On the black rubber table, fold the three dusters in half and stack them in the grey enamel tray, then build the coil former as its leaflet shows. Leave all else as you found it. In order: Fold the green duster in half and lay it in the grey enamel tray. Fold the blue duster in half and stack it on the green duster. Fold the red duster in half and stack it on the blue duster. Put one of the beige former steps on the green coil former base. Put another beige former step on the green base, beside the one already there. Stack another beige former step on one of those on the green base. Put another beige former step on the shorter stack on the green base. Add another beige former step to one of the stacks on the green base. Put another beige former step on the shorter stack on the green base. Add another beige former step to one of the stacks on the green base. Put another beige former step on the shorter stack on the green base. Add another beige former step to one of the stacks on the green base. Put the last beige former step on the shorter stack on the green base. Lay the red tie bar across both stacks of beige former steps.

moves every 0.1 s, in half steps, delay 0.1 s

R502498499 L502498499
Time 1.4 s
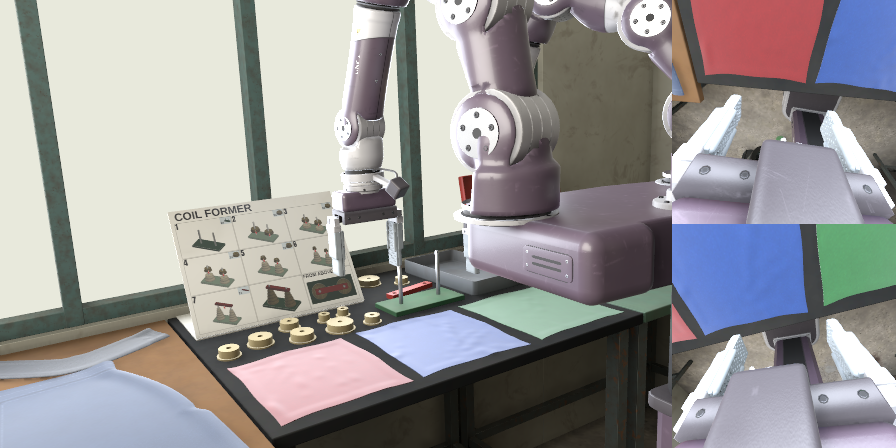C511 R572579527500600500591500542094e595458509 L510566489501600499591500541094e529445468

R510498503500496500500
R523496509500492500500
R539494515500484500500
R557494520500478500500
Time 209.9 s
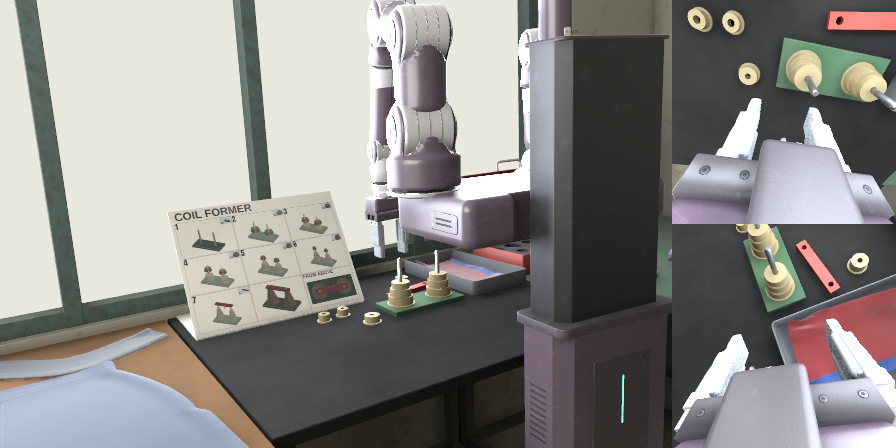C511 R588582612436574479469500595092e625471619 L523582573502600501587498549052e528460546

L449542459
L461562468499500504500
L475576478
L489582488
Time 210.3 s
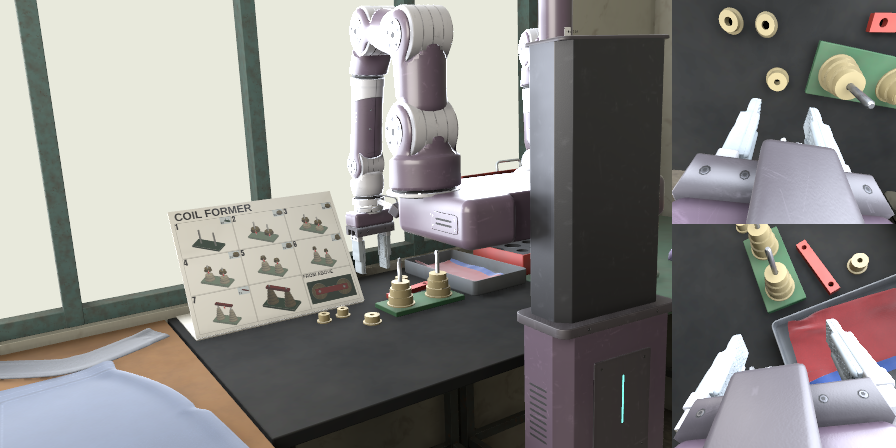C511 R588582612436574479469500595092e625471619 L514592565501600500587499549052e520469550

L495582495
Re499500502 L499578498e490576520
Re501500502 L501572498e496570507
L501556496
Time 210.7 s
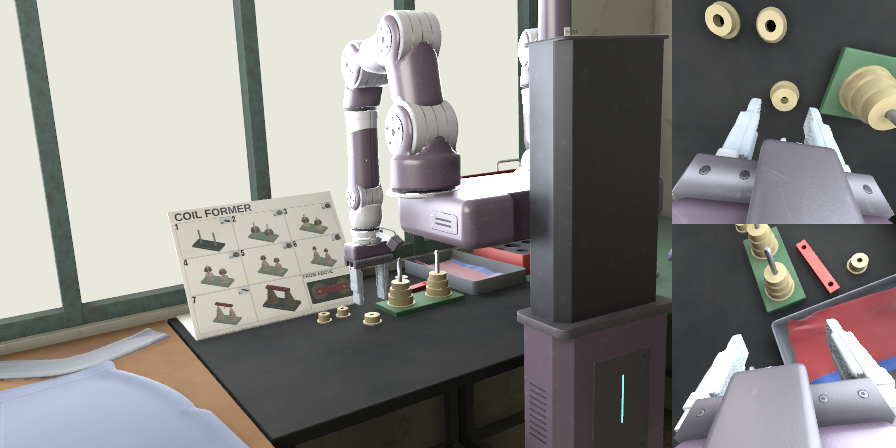C511 R588582612436574479469500595092e625470619 L513609565500600500587500549052e518484555

L501538496
L501518498
L500506500
hold
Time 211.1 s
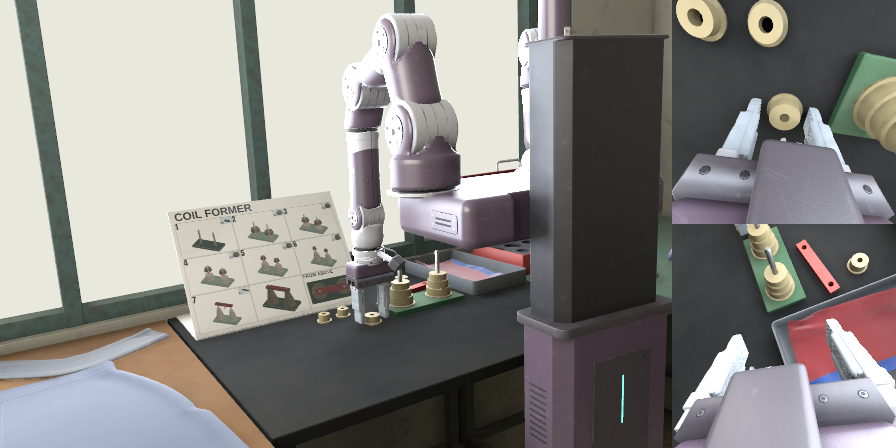C511 R588582612436574479469500595092e625471619 L513616565500600500587500549052e518489555

hold
L500498500500500500490
L500498500500500500460
L500500500500500500460
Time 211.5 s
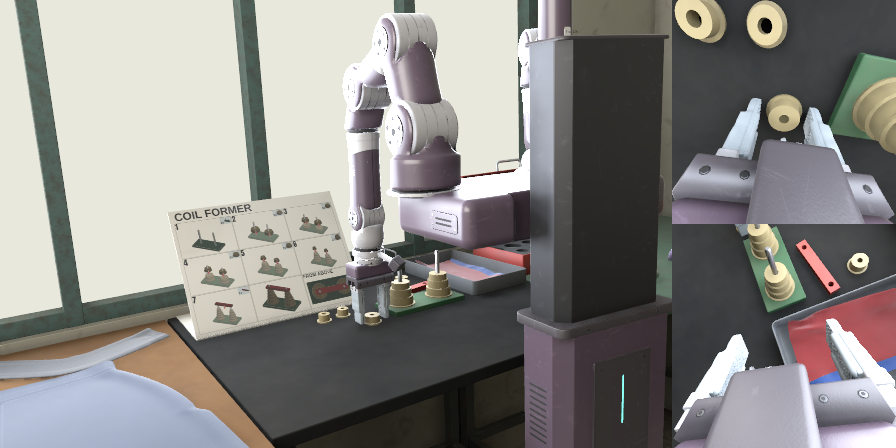C511 R588582612436574479469500595092e625471619 L513615565500600500587500549033e518489555

L500500500500500500490
L500498500500500500490
L501498498500500500490
hold
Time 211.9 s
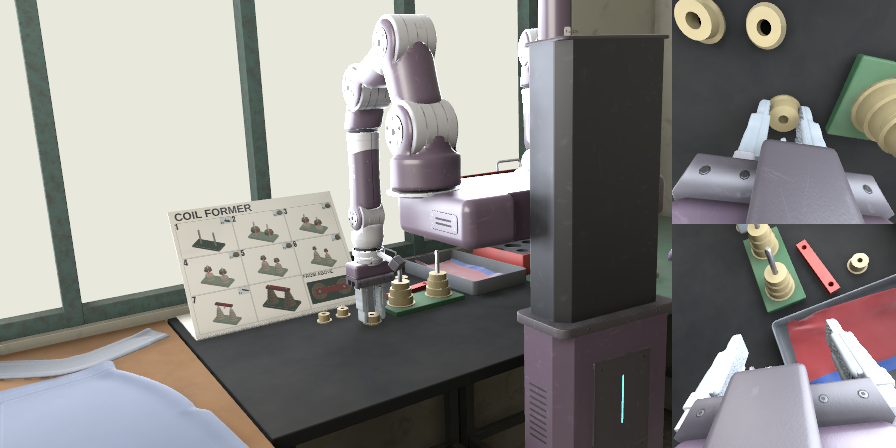C511 R588582612436574479469500595092e625471619 L513616565500600500587500549032e518489556

hold
hold
L500486500
Re500502500 L501470498e500472500
Re498500499 L501452498e498454499
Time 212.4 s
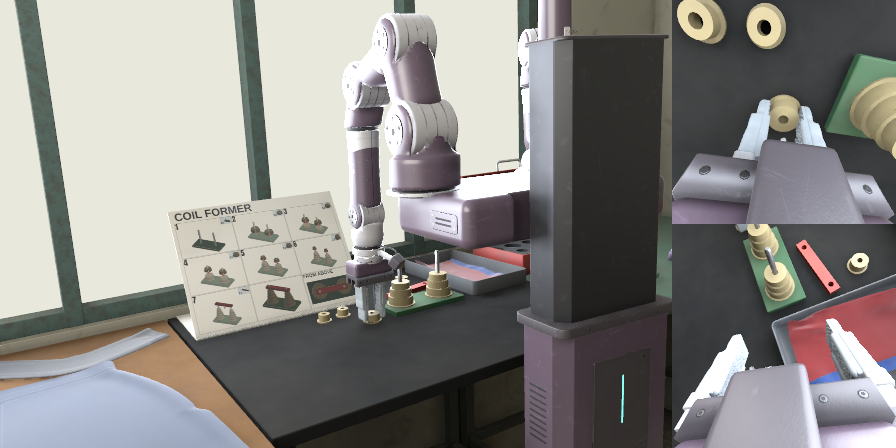C511 R588583612436574479469500595092e625471619 L513613565500600500587500549032e518486556

Re501500498 L501440496e501442498
Re499500498 L501426498e501428498
Re501500496 L502420499e503422497
Re497500497 L506420502e510426486
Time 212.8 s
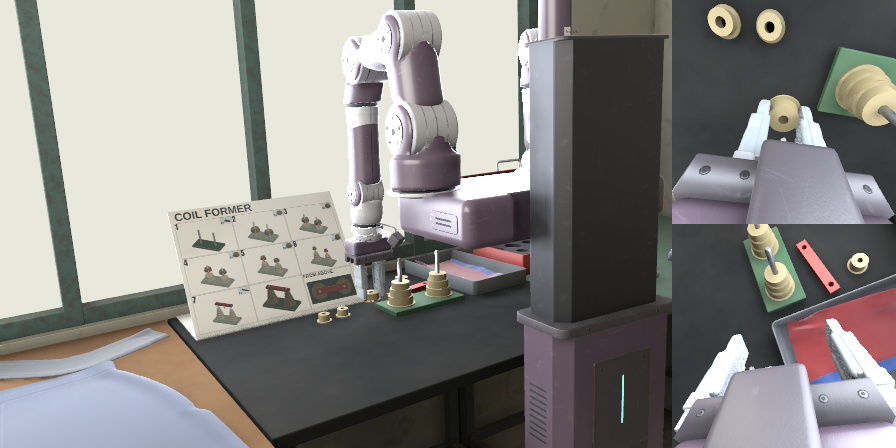C511 R588583612436574479469500595092e625471619 L514596565500600501587500549032e518472554

L511426505
L524430519
L536436533
L545456546
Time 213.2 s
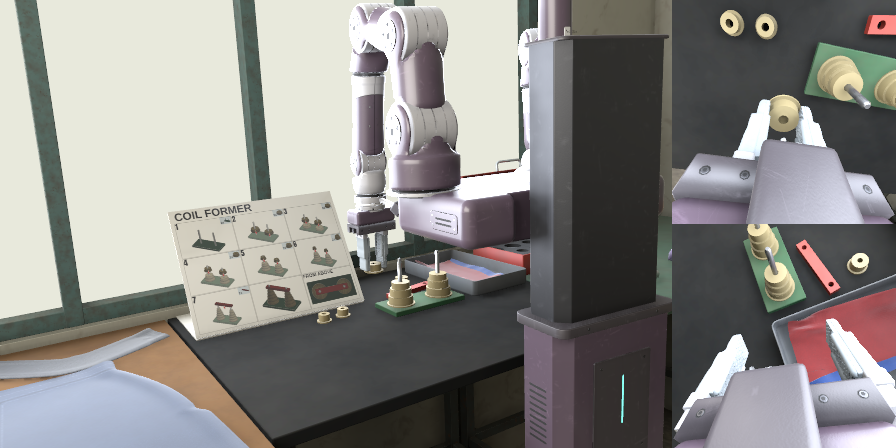C511 R588582612436574479469500595092e625471619 L518584569499600500587501549032e525459550

L550480552501500498500
L550498552
L546504549
L539508538
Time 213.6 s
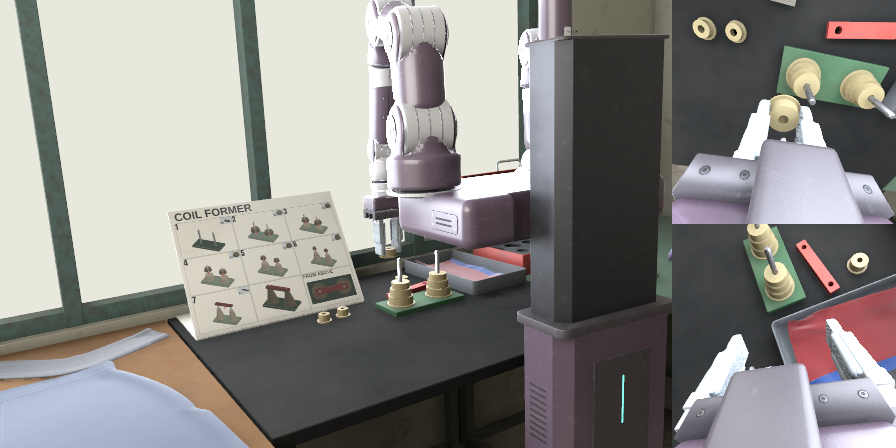C511 R588583612436574479469500595092e625471619 L527582580499600500587501549032e531460554

L529510529
L516506515
hold
hold
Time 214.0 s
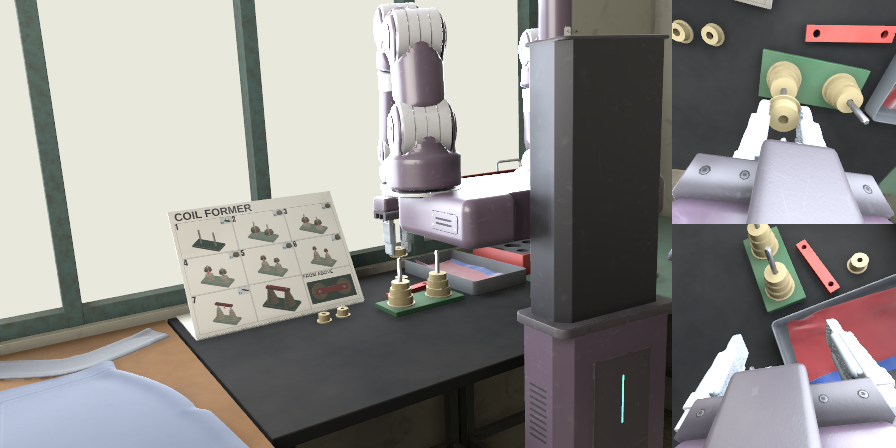C511 R588583612436574479469500595092e625471619 L531583584500600500587500549032e534461557

hold
L501500498
L501502496
L499502496
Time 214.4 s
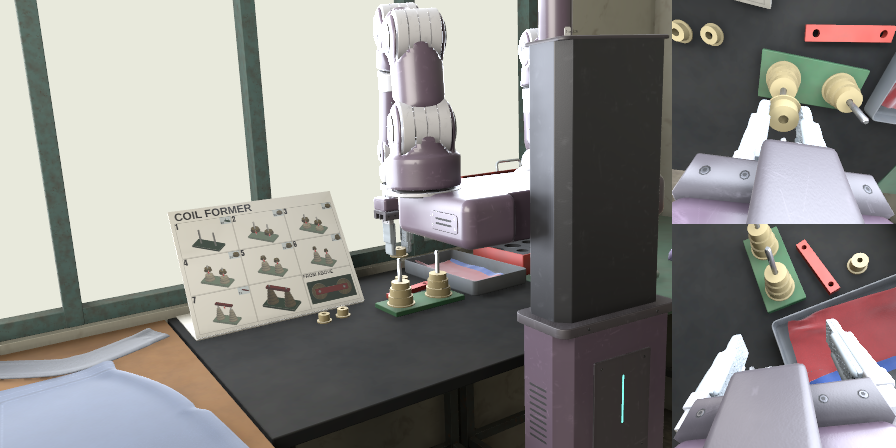C511 R588582612436574479469500595092e625471619 L531584584500600500587500549032e534462557

L499504496
L499504498
L501504498
L501504498
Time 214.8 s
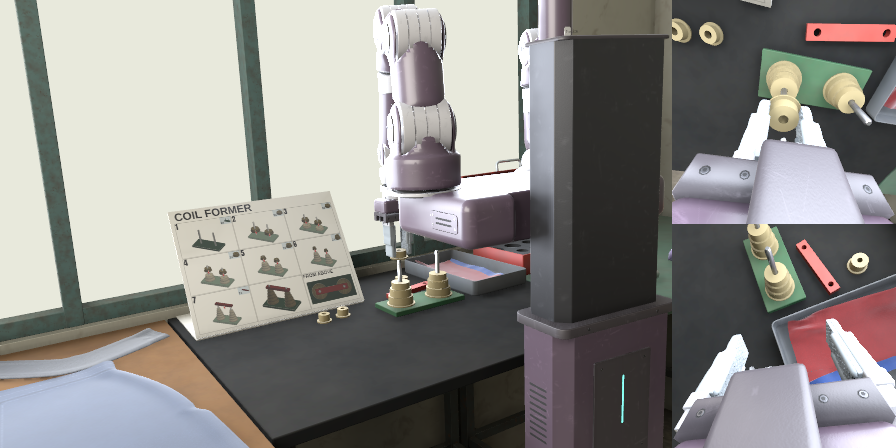C511 R588582612436574479469500595092e625471619 L531585584500600500587500549032e534462557

L501504498
L499506498
L499508498
L499512498
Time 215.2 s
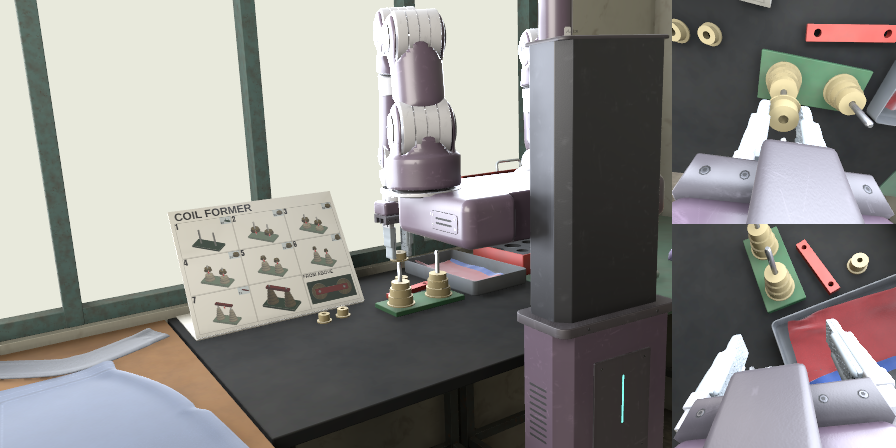C511 R588582612436574479469500595092e625471619 L531586584500600500587500549032e534464558

L501512498
L501510498
L501508498
L499510498
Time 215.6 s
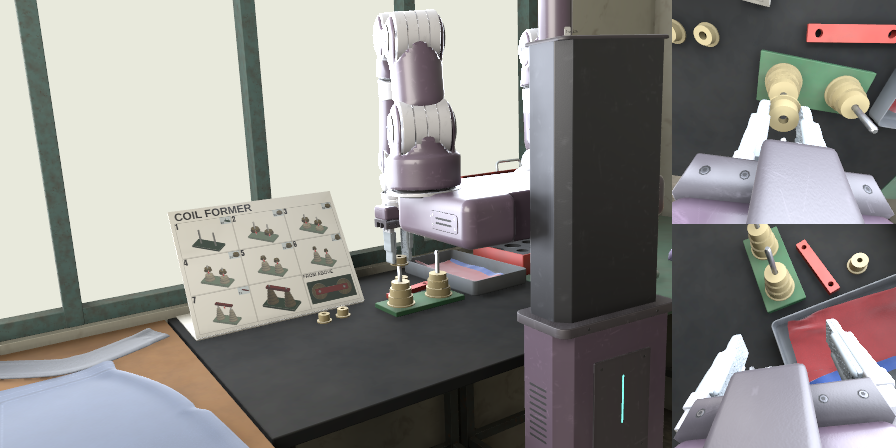C511 R588582612436574479469500595092e625471619 L531589584500600500587500549032e533466560

L499510498
L499510498
L501510498
L501510498
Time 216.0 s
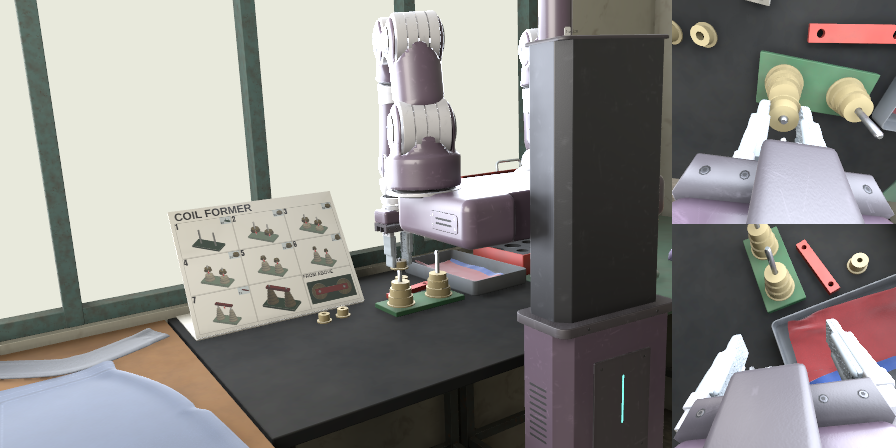C511 R588582612436574479469500595092e625471619 L531591584500600500587500549032e533468561

L501510498
L499510498
L499510498
L499510498
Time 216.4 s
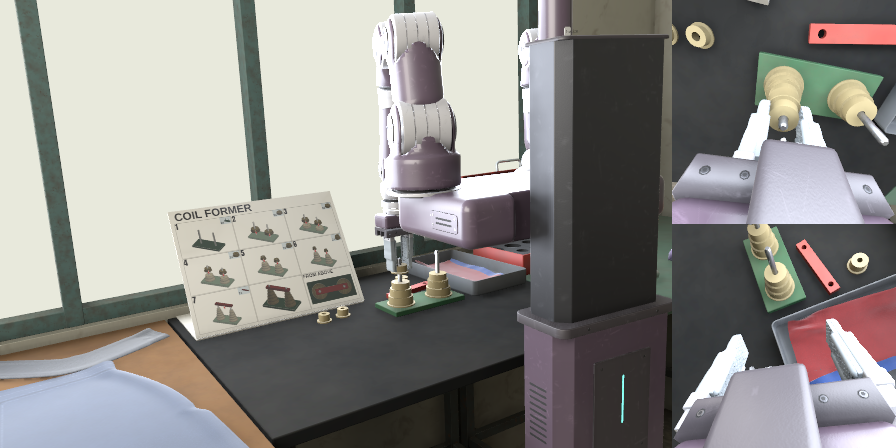C511 R588582612436574479469500595092e625471619 L531594584500600500587500549032e533470562

L501510498
L501510498
L501510498
L499510498
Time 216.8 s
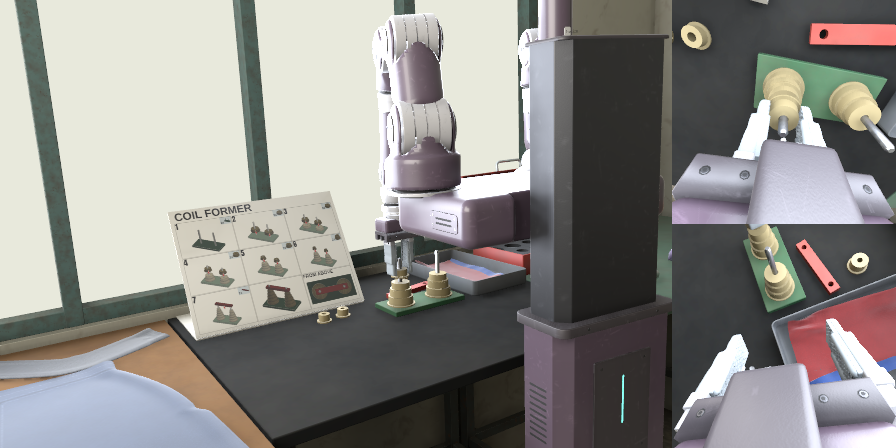C511 R588582612436574479469500595092e625471619 L531596584500600500587500549032e533472564

L499510498
L499510498
L501510498
L501508498
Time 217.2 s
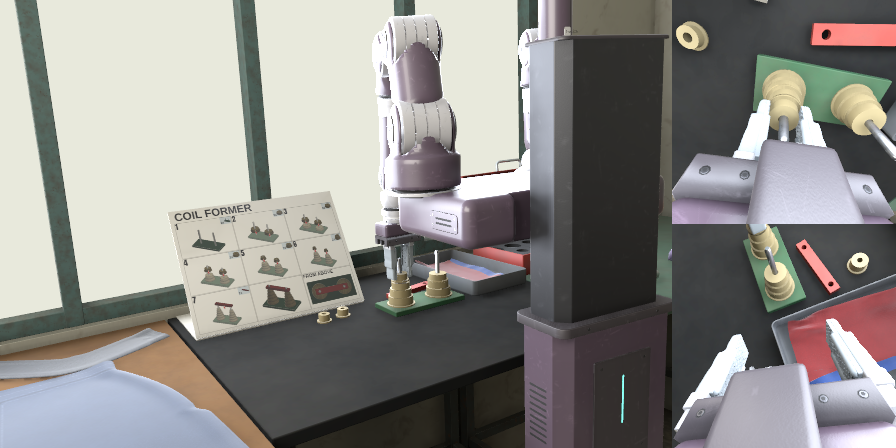C511 R588582612436574479469500595092e625471619 L531599584500600500587500549032e533474565

hold
L501498498
hold
hold
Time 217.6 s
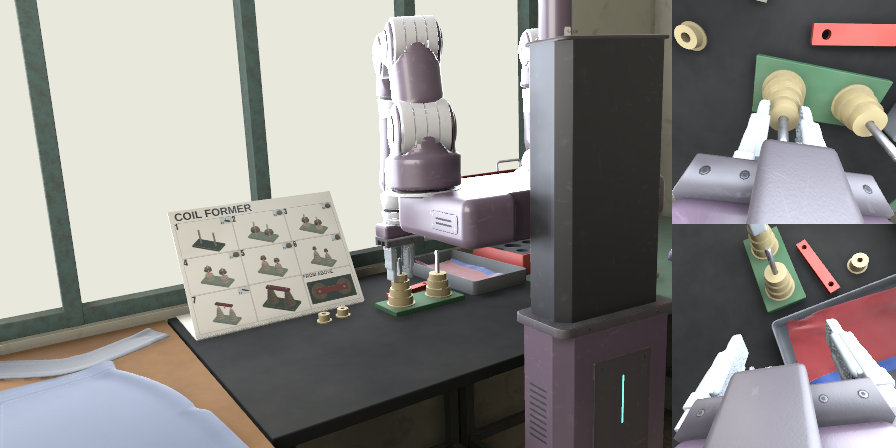C511 R588583612436574479469500595092e625471619 L531599584500600500587500549032e533474565

hold
L499498498
hold
L499498498500500500510
L501500498500500500506
L501500498500500500514
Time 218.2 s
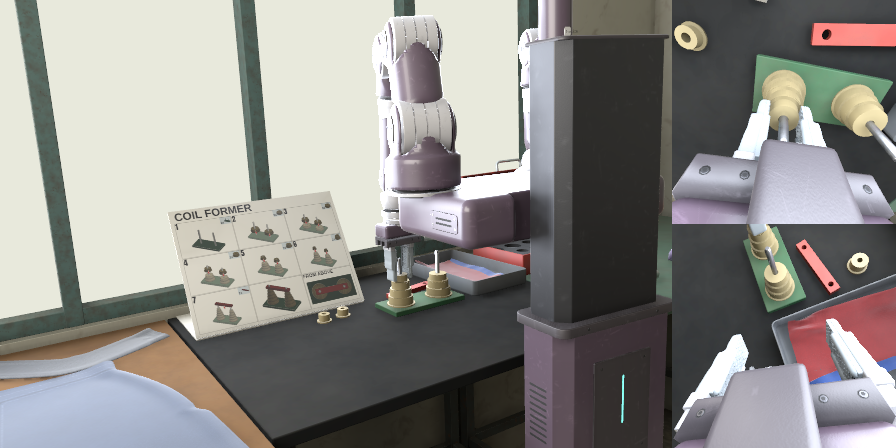C511 R588582612436574479469500595092e625471619 L531599584500600500587500549042e533474565

hold
hold
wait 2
L499494498
L499492498
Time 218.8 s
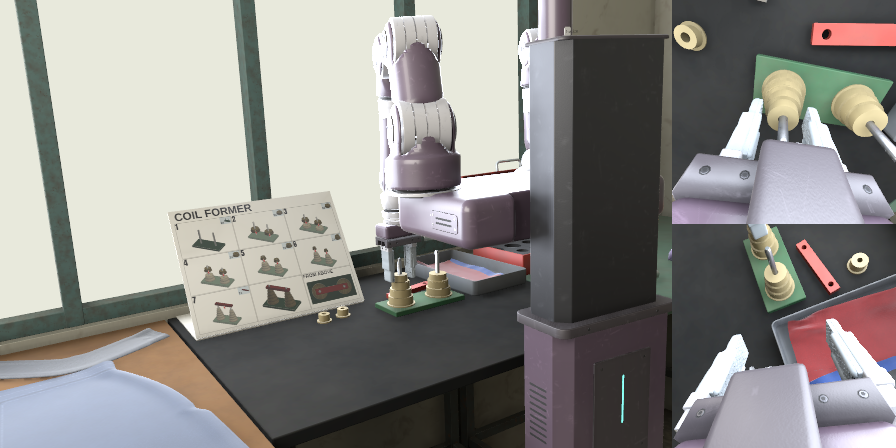C511 R588582612436574479469500595092e625471619 L531599584500600500587500549048e533474565

hold
hold
L500482500
L502464501
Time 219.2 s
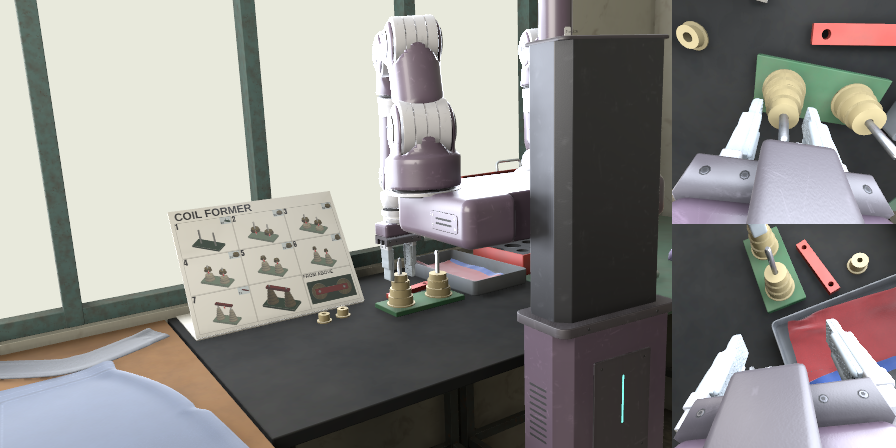C511 R588583612436574479469500595092e625471619 L531598584500600500587500549048e533472564

L501444498499500498500
L500436500499500498503
L501442519
L502456542
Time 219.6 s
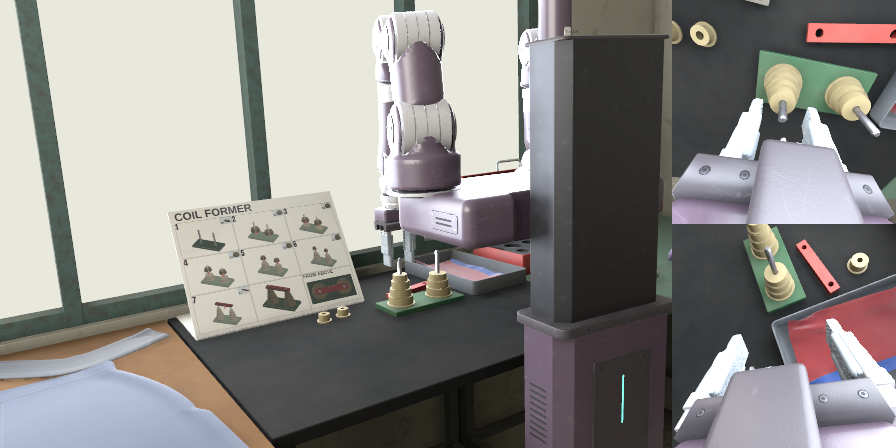C511 R588582612436574479469500595092e625471619 L531586585501600500587499549051e533463559

L505474570
L506488587
L509500594
L513510593
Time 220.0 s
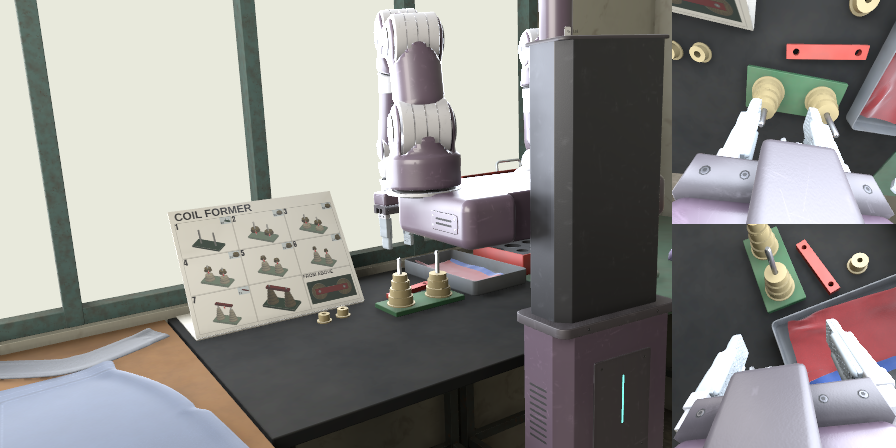C511 R588583612436574479469500595092e625471619 L532582600501600499587500549051e534466565

L515518592
L514524591
L513530587
L512536580
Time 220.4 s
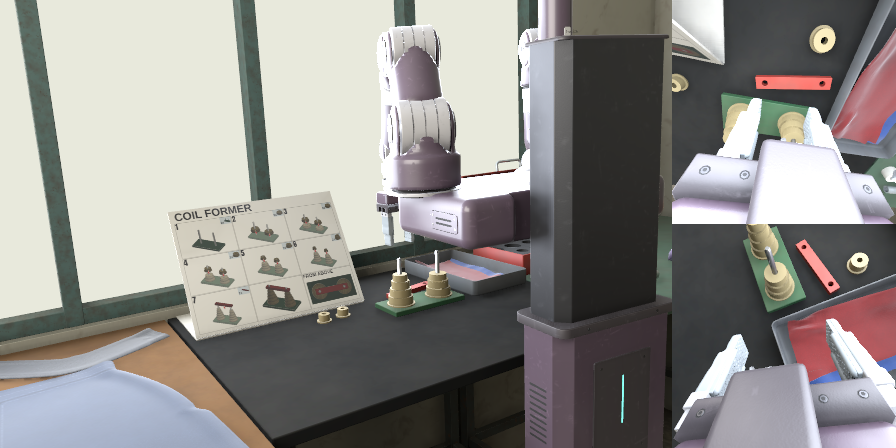C511 R588582612436574479469500595092e625470619 L535586620501600499587500549051e536478576

L510540567
L505546555
L502562544
L501578534
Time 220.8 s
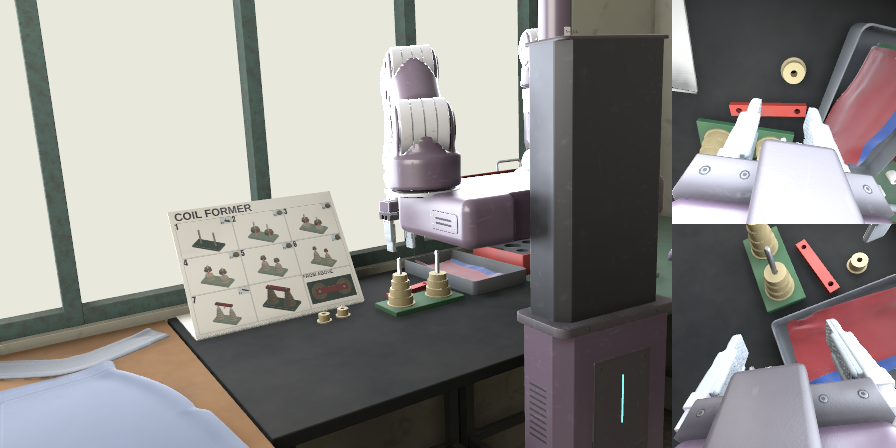C511 R588583612436574479469500595092e625470619 L537595634501600499587500549051e537493584

L501582519
L500576506
L500560500
L499542498
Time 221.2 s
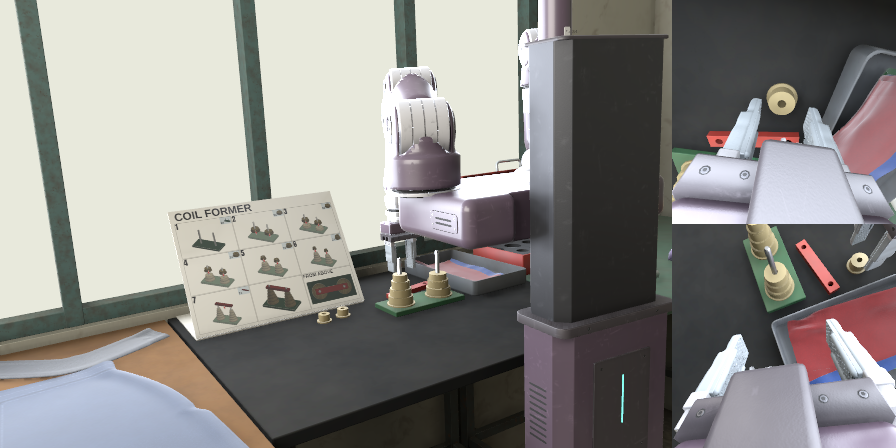C511 R588583612436574479469500595092e625470619 L537612637501600499587500549051e537508587

L499520498
hold
L499500498
hold
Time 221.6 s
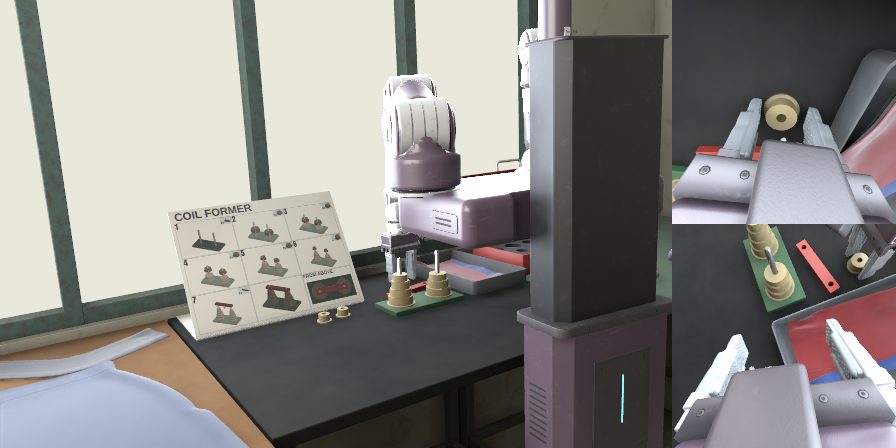C511 R588583612436574479469500595092e625470619 L537616637501600500587500549051e537510587

L499498498500500500491
L497498497
hold
L497498497500500500460
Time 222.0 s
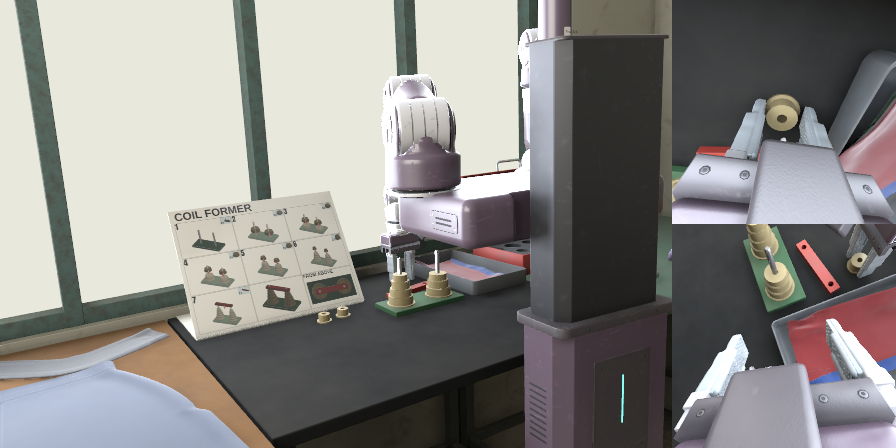C511 R588583612436574479469500595092e625471619 L537616637501600499587500549042e537510587

L499498498500500500460
L498498499500500500490
L499498498500500500490
L499498498502500501490
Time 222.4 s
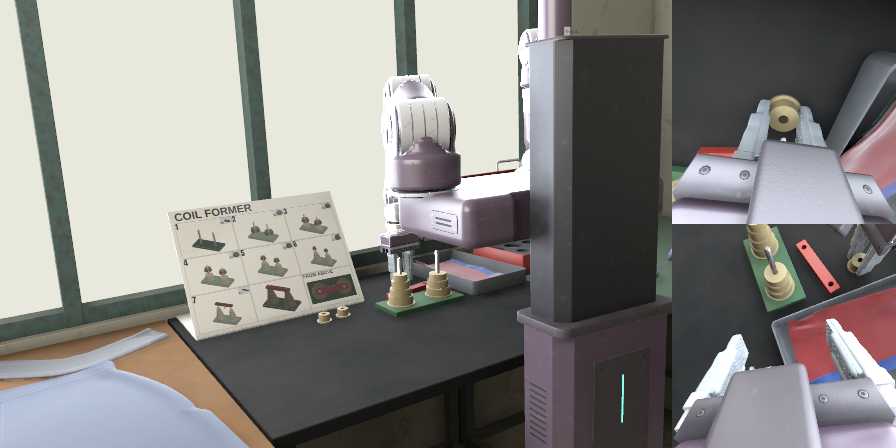C511 R588583612436574479469500595092e625471619 L537616637501600499587500549033e537510587

hold
hold
hold
L499484498
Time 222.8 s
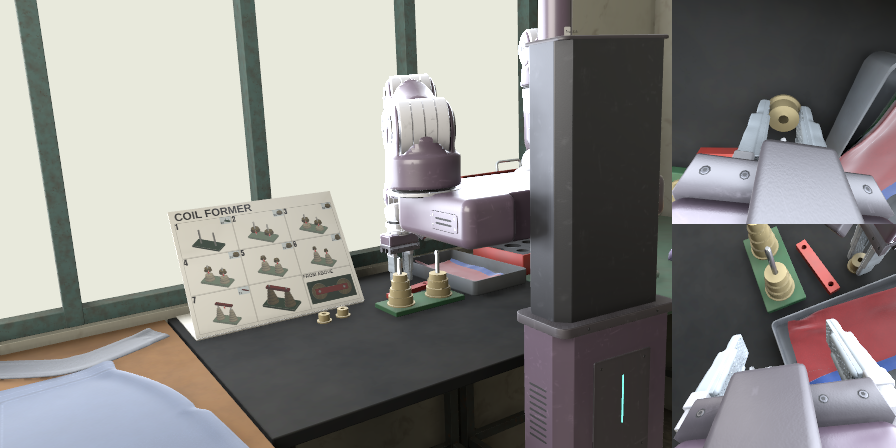C511 R588583612436574479469500595092e625470619 L537616637500600500587500549033e537510587

L499470498
L499452498
L501440496498498499500
L502424492
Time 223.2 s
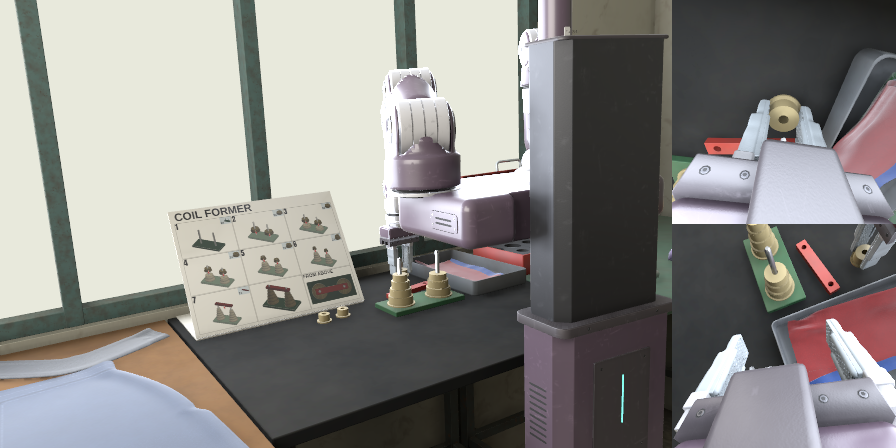C511 R588583612436574479469500595092e625471619 L537605637500600500587500549033e537502586

L506418487
L509418482
L512426474
L514438466
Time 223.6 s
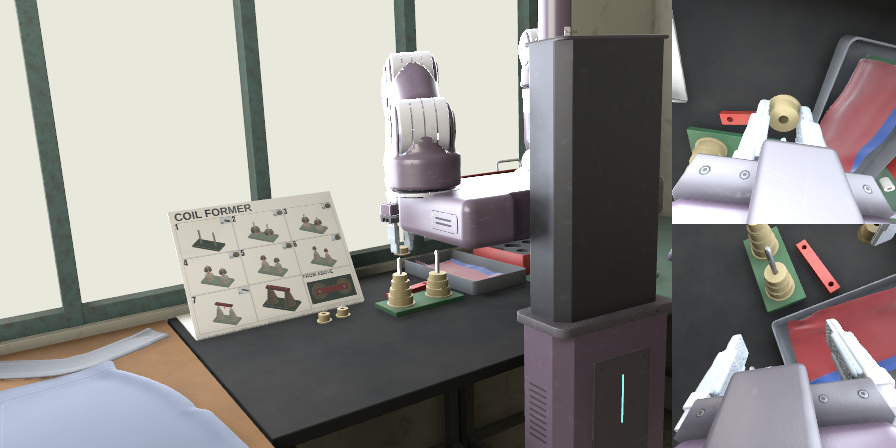C511 R588583612436574479469500595092e625471619 L539590634500600500587500549033e538487582

L518454457
L524464446
L527468433
L533474422
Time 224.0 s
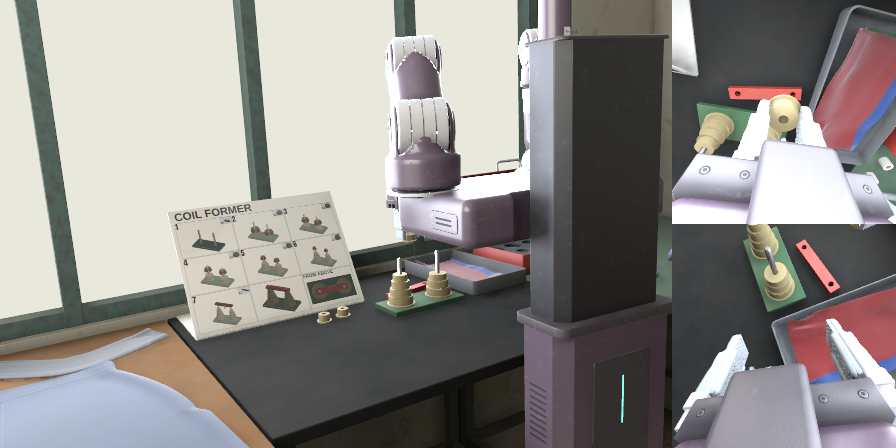C511 R588583612436574479469500595092e625471619 L544582622500600500587500549033e541476575

L534480418
L533488420
L532496424
L530506430
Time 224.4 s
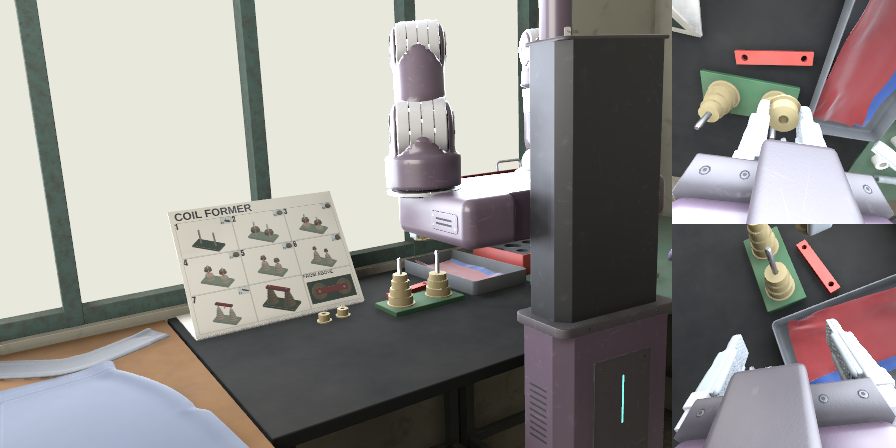C511 R588582612436574479469500595092e625471619 L550580609500600500587500549033e545467567

L526512437
L521512450
L515510463
L506506479
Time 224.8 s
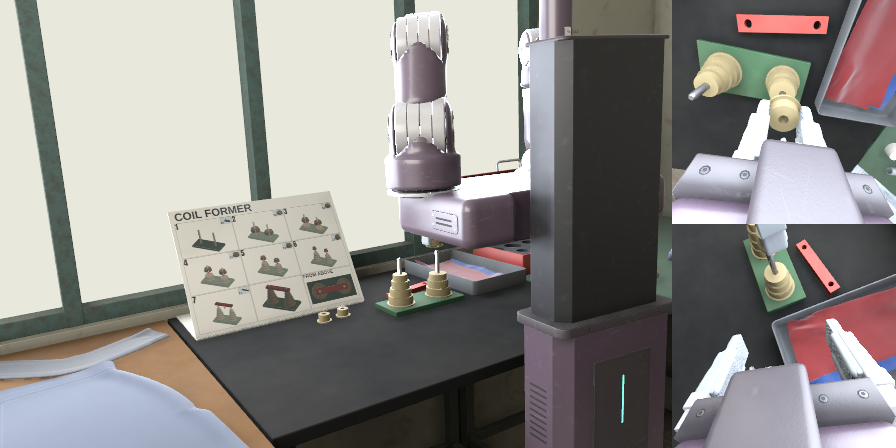C511 R588582612436574479469500595092e625471619 L555583598500600500587500549033e548465563

hold
L499498498
hold
hold
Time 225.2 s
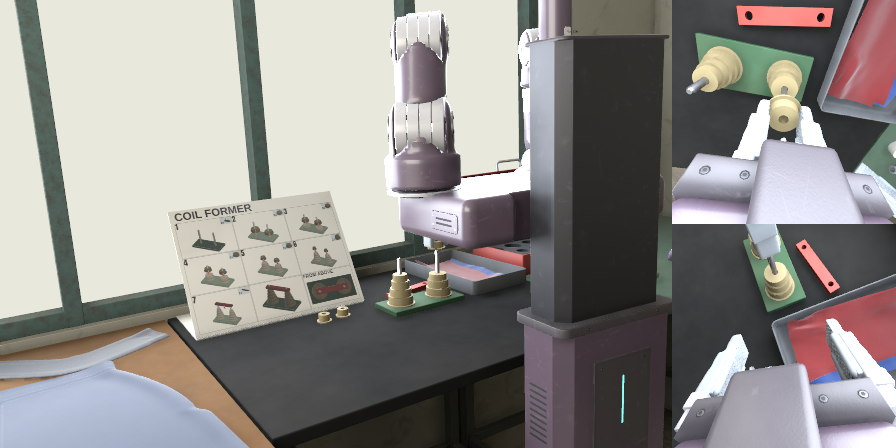C511 R588583612436574479469500595092e625471619 L555583598500600499587500549033e548466563

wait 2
L499502498
hold
L501504498
L501504498
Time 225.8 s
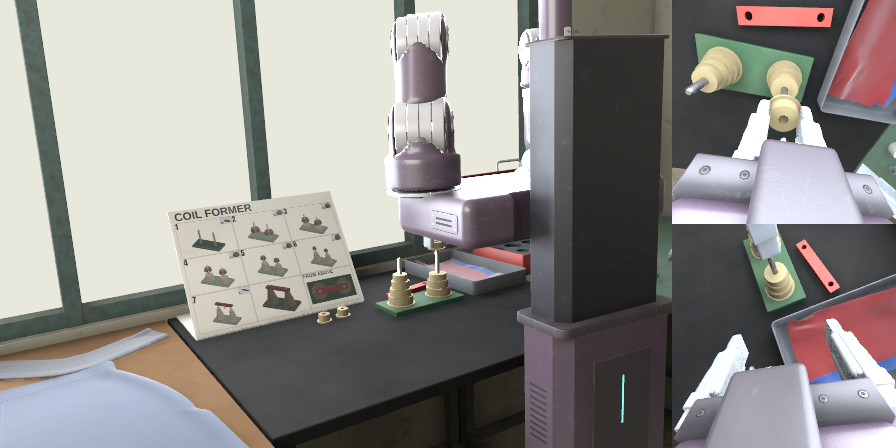C511 R588583612436574479469500595092e625471619 L555584598500600499587500549033e548466563

L499504498
L499504498
L499504498
L499506498
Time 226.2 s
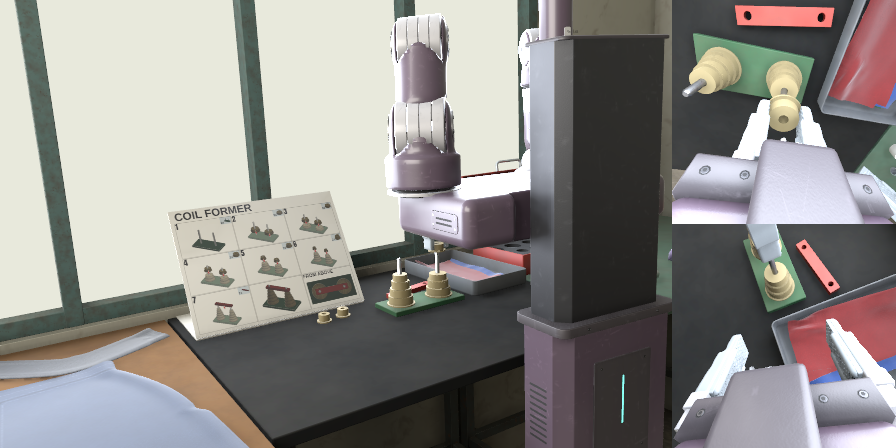C511 R588583612436574479469500595092e625471619 L555585598500600499587500549033e548467564

L499508498
L501510498
L501510498
L499510498
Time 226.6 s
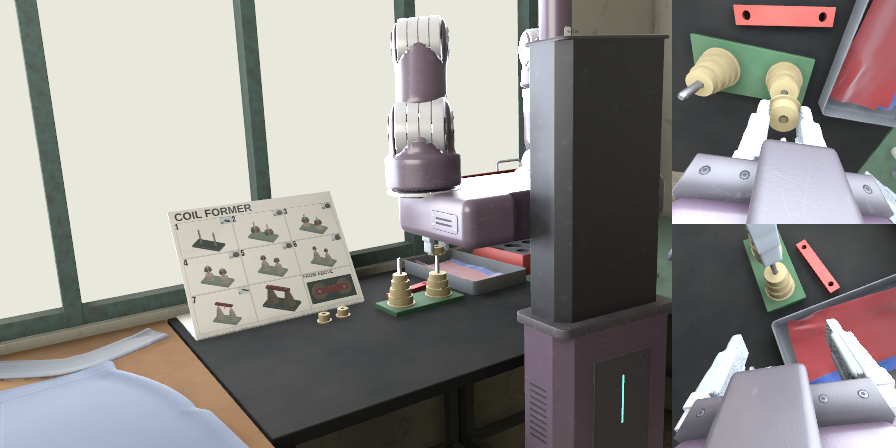C511 R588583612436574479469500595092e625471619 L555588598500600499587500549033e548469565

L499510498
L499510498
L499510498
L499510498
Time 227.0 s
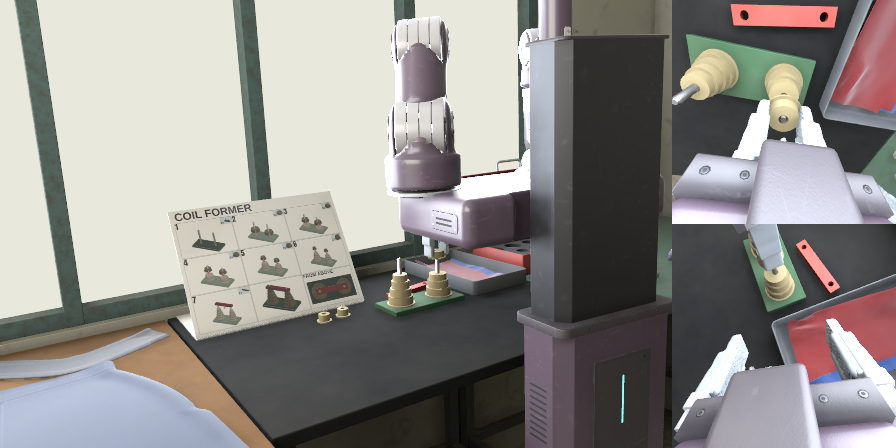C511 R588583612436574479469500595092e625471619 L555590598500600499587500549033e548470566

L499510498
L501508498
L501508498
L499510498
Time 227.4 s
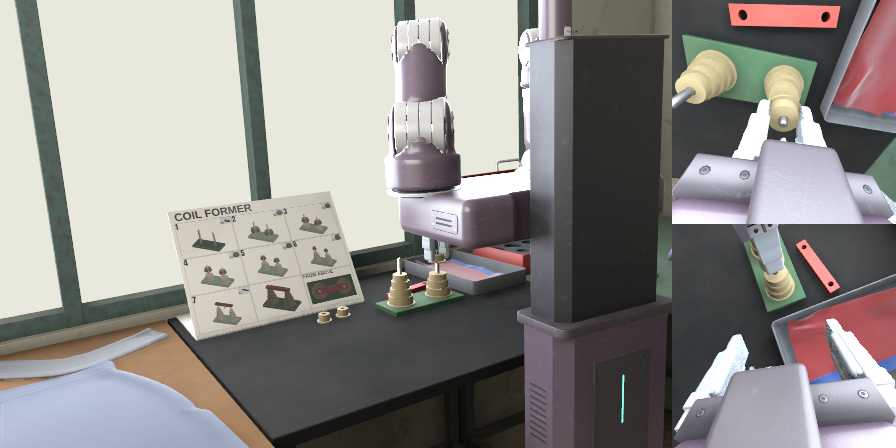C511 R588583612436574479469500595092e625471619 L555592598500600499587500549033e549472567

L499510498
L499510498
L499510498
L499510498
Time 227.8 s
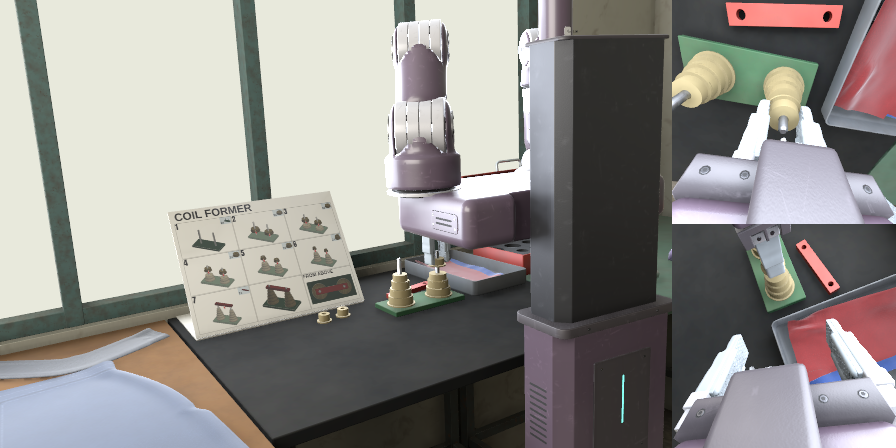C511 R588583612436574479469500595092e625471619 L555595598500600499587500549033e549474568

L501510498
L501510498
L499510498
L499508498
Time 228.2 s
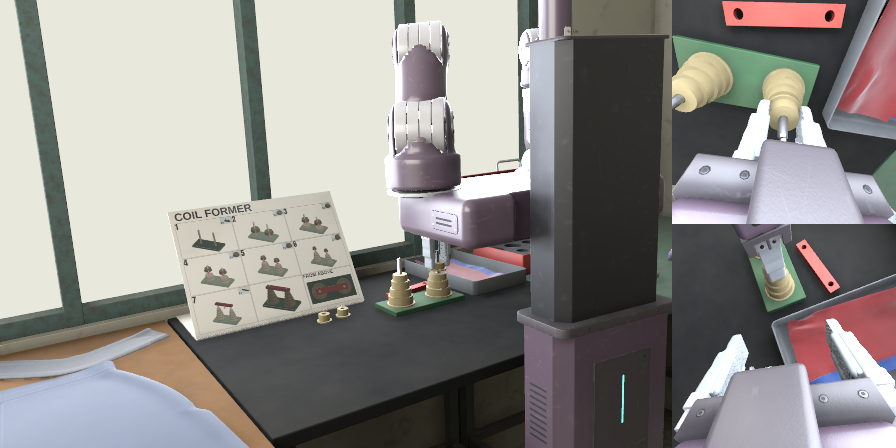C511 R588583612436574479469500595092e625471619 L555597598500600499587500549033e549476569

L499510498
L499508498
hold
hold
